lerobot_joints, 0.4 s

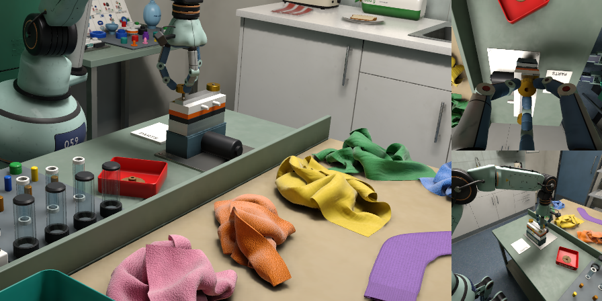R joints 25 24 69 5 77 -168, 508 -222 173, 1 -1 -100, -80 60 -1, 25, tips 0 -19 146, 18 11 146, -19 11 145. Torso joints 148. Base. Camera 1167 -1484 570, -37 86 -36, 91 42 6
{"j1.pos": 24.5, "j2.pos": 23.6, "j3.pos": 68.6, "j4.pos": 4.7, "j5.pos": 77.0, "j6.pos": -168.3, "grip.pos": 18, "thumb_x.pos": 0.0, "thumb_y.pos": -19.5, "thumb_z.pos": 145.9, "index_x.pos": 17.6, "index_y.pos": 10.7, "index_z.pos": 145.7, "middle_x.pos": -18.6, "middle_y.pos": 11.3, "middle_z.pos": 145.5, "t1.pos": 148.3, "forward.pos": 0.0, "left.pos": 0.0, "turn_left.pos": 0.0}

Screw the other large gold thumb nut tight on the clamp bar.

{"j1.pos": 24.5, "j2.pos": 23.8, "j3.pos": 69.4, "j4.pos": 4.7, "j5.pos": 75.9, "j6.pos": -168.4, "grip.pos": 8, "thumb_x.pos": 0.0, "thumb_y.pos": -4.8, "thumb_z.pos": 139.0, "index_x.pos": -0.3, "index_y.pos": -0.4, "index_z.pos": 135.8, "middle_x.pos": -1.9, "middle_y.pos": 1.1, "middle_z.pos": 136.5, "t1.pos": 148.3, "forward.pos": 0.0, "left.pos": 0.0, "turn_left.pos": 0.0}
